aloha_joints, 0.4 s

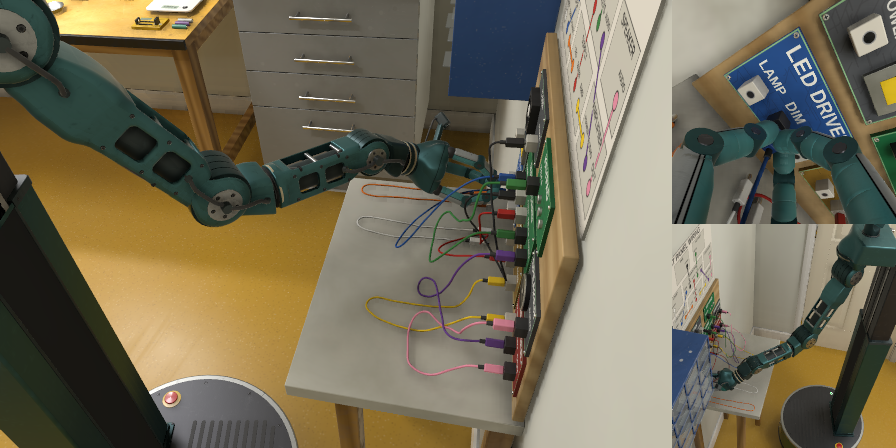R joints -32 23 64 -10 -27 87, 663 235 81, 94 -22 -24, -8 -87 48, 1, tips 0 -14 151, -1 -1 148, -10 6 151. Torso joints 703. Camera 446 -539 746, -6 72 -69, 100 2 -6
[-0.556, 0.402, 1.121, -0.172, -0.478, 1.524, 0.01, 0.000, -0.014, 0.151, -0.001, -0.001, 0.148, -0.010, 0.006, 0.151, 0.703]

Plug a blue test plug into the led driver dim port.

[-0.545, 0.422, 1.089, -0.162, -0.460, 1.508, 0.00, 0.000, -0.001, 0.145, -0.009, -0.005, 0.142, 0.007, -0.004, 0.142, 0.703]
